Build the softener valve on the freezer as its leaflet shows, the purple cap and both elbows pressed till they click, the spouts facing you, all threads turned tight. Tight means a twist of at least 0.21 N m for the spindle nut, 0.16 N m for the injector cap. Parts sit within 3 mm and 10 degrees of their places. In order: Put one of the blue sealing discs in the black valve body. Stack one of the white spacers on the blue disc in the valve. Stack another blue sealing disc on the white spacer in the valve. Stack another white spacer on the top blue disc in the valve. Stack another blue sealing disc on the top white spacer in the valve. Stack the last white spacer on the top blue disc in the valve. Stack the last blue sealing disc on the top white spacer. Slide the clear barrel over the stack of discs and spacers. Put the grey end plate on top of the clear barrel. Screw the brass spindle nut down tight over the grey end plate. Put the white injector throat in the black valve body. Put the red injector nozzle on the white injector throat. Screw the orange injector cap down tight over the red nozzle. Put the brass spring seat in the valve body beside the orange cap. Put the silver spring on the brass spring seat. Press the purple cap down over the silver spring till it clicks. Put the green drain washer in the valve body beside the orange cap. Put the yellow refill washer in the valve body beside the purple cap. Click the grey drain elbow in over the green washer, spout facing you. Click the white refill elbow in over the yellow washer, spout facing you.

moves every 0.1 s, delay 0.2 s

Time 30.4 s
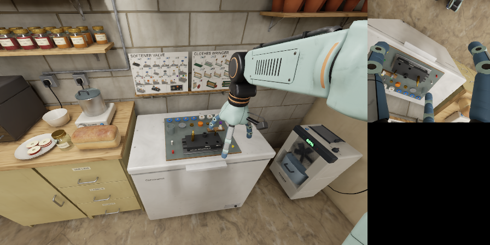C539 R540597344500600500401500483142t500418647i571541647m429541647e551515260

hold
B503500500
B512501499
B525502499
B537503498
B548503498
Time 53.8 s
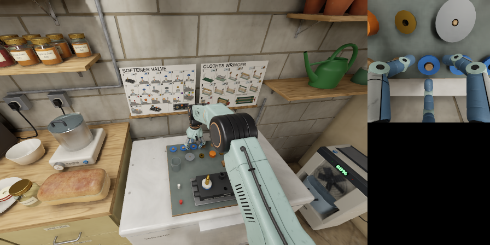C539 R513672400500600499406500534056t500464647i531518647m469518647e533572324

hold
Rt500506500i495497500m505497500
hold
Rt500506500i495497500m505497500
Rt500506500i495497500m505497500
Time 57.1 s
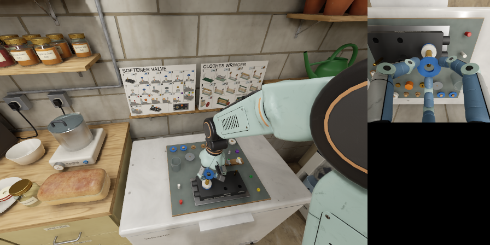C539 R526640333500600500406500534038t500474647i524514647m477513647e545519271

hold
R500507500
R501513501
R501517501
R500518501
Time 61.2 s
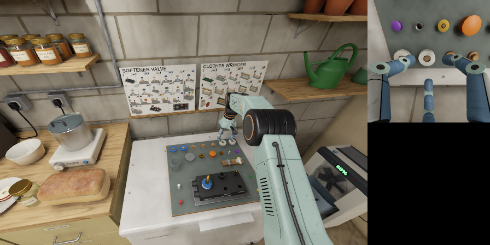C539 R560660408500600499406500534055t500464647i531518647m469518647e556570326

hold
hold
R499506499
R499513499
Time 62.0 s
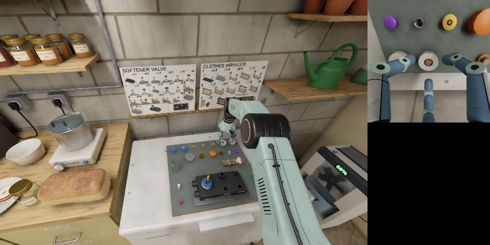C539 R560667408500600500406500534055t500464647i531518647m469518647e556574327

R500504500
hold
hold
Rt500506500i495497500m505497500
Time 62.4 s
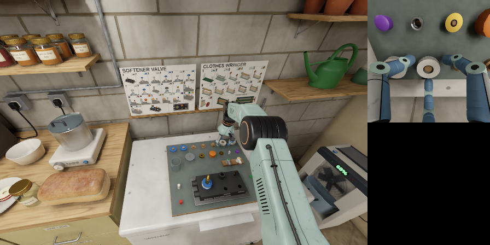C539 R560671408500600500406500534055t500464647i531518647m469518647e556575328

hold
Rt500506500i495497500m505497500
Rt500506500i495497500m505497500
Rt500506500i495497500m505497500
Rt500506500i495497500m506497500
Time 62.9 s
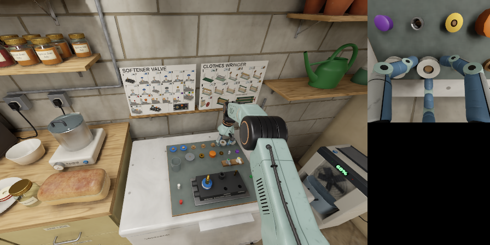C539 R560671408500600500406500534043t500471647i526515647m474515647e556575328

Rt500503499i497498499m503498499
Rt500505498i493496497m507496497
Rt500505497
R500497500
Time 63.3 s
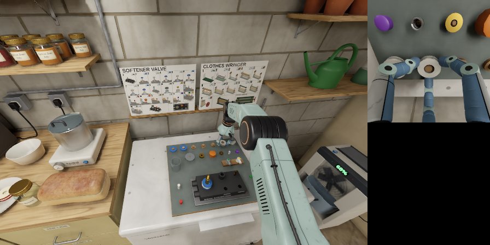C539 R560671408500600500406500534038t500474648i524514647m476514648e556575328

R500492500
R499485498
R497478493
R491474481
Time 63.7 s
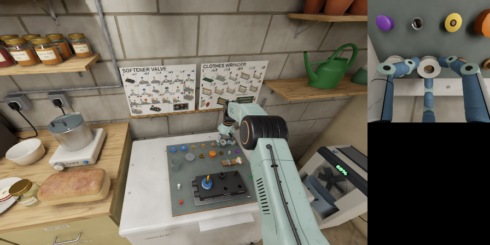C539 R560669408500600500406500534037t500474646i523513647m477513647e556573327

R485472470
R481473461
R479476457
R479479456
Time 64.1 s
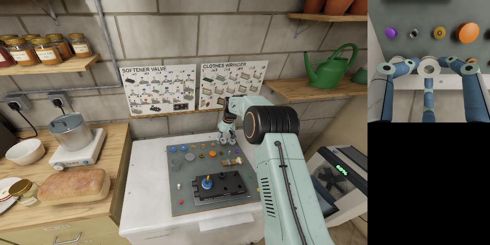C539 R555658398500600501406500534037t500475646i523513647m477513647e553555317

R479480456
R479482456
R479483456
R478483455
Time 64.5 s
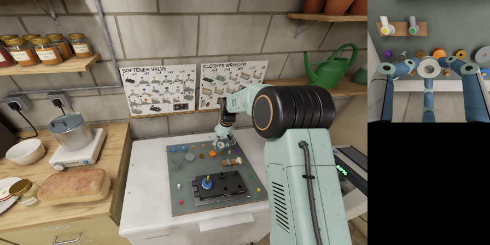C539 R547649379500600501406500534037t500475646i523513647m477513647e549538303

R478484454
R478485454
R478486455
R478488455
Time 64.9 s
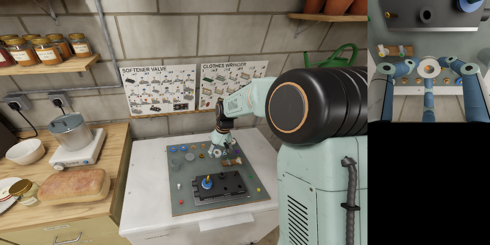C539 R538642359500600501406500534037t500475646i523513647m477513647e547526287

R478490456
R481494462
R486499470
R492504483
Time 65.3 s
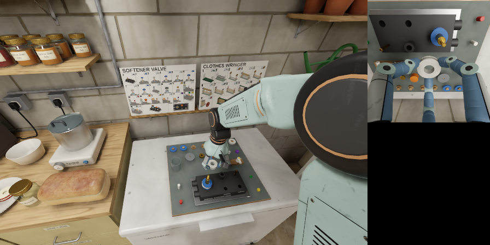C539 R529637340500600501406500534037t500475646i523513647m477513647e546519272

R496507494
R499505500
R500502500
hold
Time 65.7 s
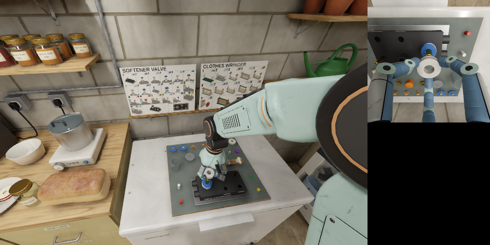C539 R526638333500600500406500534037t500475646i523513647m477513647e546518270

hold
R500507501
R501514501
R501517501
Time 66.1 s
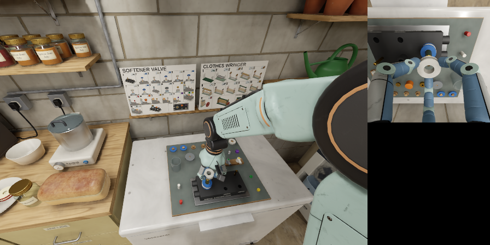C539 R526639333500600500406500534037t500475646i523513647m477513647e545519271

R500517501
R500516500
R500513500
R500515500
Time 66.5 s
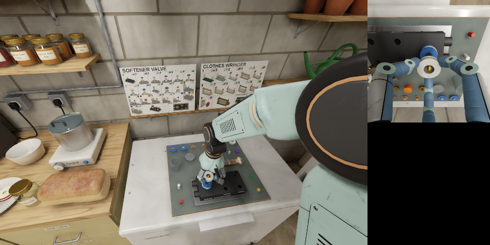C539 R526646334500600500406500534037t500475646i523513647m477513647e544521276

R500517500
R500515500
R500510500
R500505500
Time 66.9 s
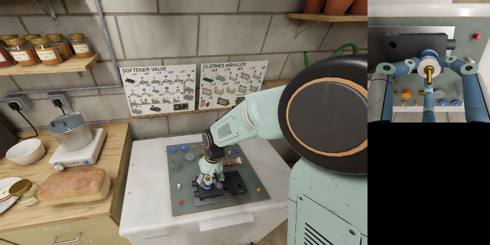C539 R526653334500600500406500534037t500475646i523513647m477513647e543523281

hold
hold
hold
Rt500502500i497498499m503498499
R500499500t500501500i499500500m501500500
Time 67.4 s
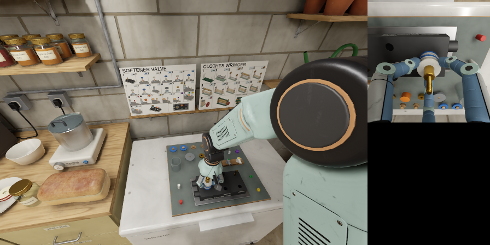C539 R526655334500600500406500534037t500475646i523513647m477513647e542524282

R500498500t500498500i502501500m498501500
R499496501t500496500i504502500m496502500
R498489504t500491499i508504499m492505499
R496483511t500492500i506504500m493504500
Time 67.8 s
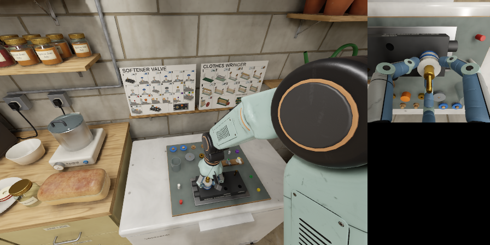C539 R526654334500600500406500534041t500472647i525515647m475514647e543523281

R490485525t500495500i504502500m496502500
R483491539i501501500
R480498547
R479502550
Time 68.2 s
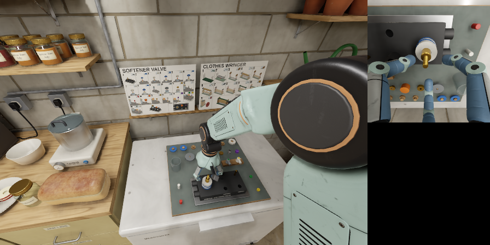C539 R522648344500600500406500534055t500465647i531518647m469518647e541525284

R479505549
R479507549
R479509550
R480510549
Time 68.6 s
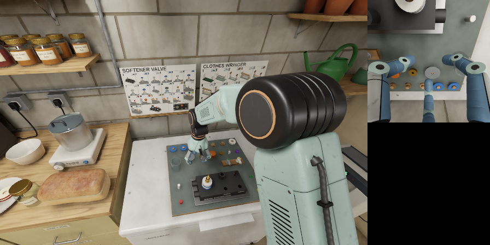C539 R512650365500600499406501534055t500464647i531518647m469518647e535536299

R479512548
R480514547
R482515543
R484516538
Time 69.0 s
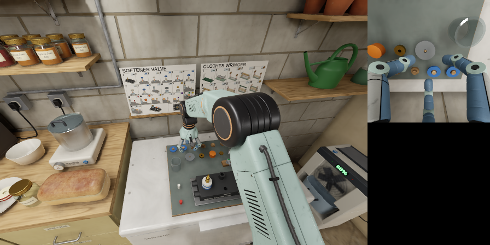C539 R503655386500600499406501534055t500464647i531518647m469518647e529554313

R490516525
R495515512
R499508503
hold
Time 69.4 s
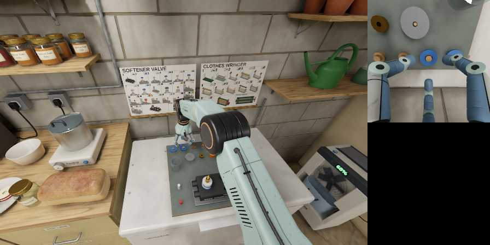C539 R498662397500600500406500534055t500464647i531518647m469518647e526569320

hold
R500506501
R501513501
R501518500
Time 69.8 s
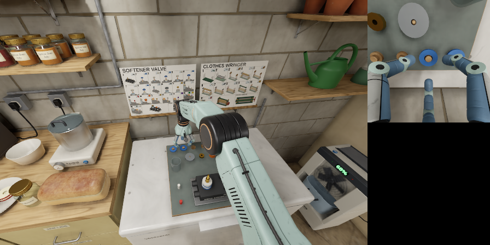C539 R498663397500600500406500534055t500464647i531518647m469518647e526569321

R500520499
R500517500
R500510500
R500505500
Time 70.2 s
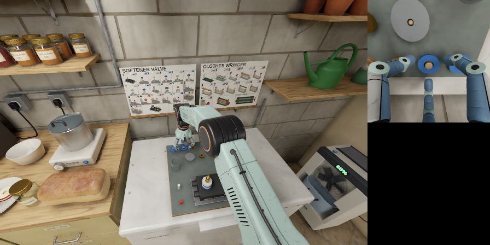C539 R498671397500600500406500534055t500464647i531518647m469518647e525573322

R500502500
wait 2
Rt500505500i495497500m505497500
hold
Rt500505500m505497500
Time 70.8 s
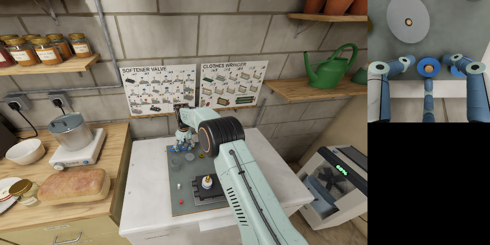C539 R498672397500600500406500534055t500465647i531518647m469518647e525574322

Rt500505500i495497500m505497500
Rt500505500i495497500m505497500
Rt500505500i495497500m505497500
Rt500501499i498499499m503499499
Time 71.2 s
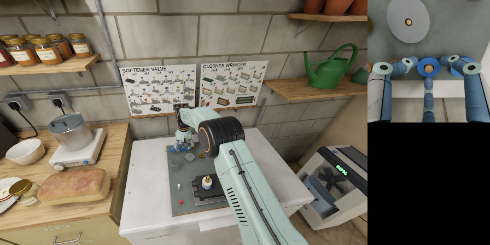C539 R498672397500600500406500534041t500472647i525514647m475514647e525574322

Rt500504498i494496497m507496497
R500499500
R500495500m506497498
R500489498i494497498m505497498
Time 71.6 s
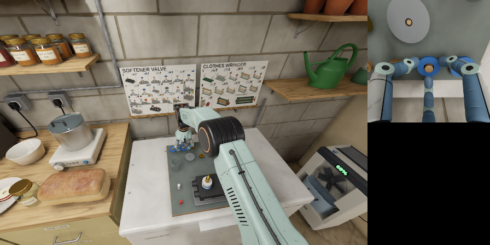C539 R498672397500600500406500534038t500472646i524513647m477513647e525574322

R502483496
R505478488
R511475475
R515474464
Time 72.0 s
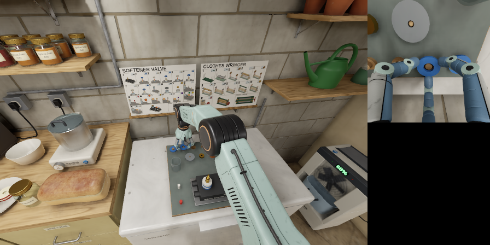C539 R499667396500600500406500534038t500473646i524513646m477513647e526567320

R517475459
R518476456
R518477455
R518478456
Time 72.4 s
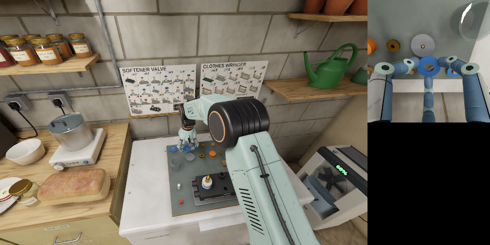C539 R505656380500600501406500534038t500473646i524513646m477513647e532546308

R519478455
R519479454
R519480453
R519482455
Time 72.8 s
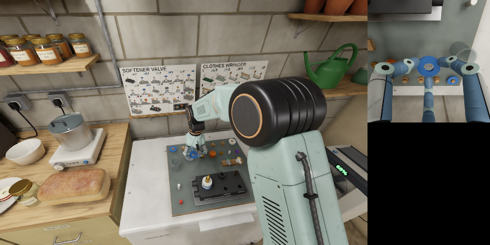C539 R514646361500600501406499534038t500473646i524513646m477513647e538530292

R519483454
R518487458
R515492465
R509499478
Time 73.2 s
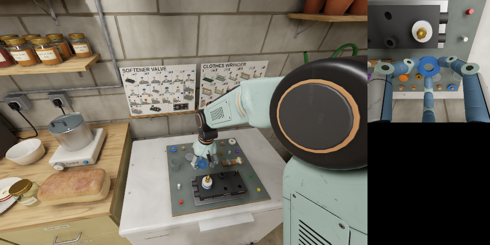C539 R523639341500600501406499534038t500473646i524513646m477513647e544520275

R504505490
R501507498
R500504500499500500500
hold
